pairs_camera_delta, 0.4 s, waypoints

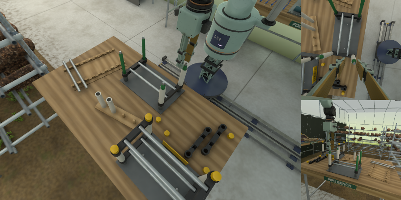R 161 -191 720, -2 54 84, 69 -60 41, 48. Camera 777, 1 -53 -85

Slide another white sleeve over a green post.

position x=-94 y=+10 z=-55 rotation rx=+0.9 ry=+0.7 rz=-0.4
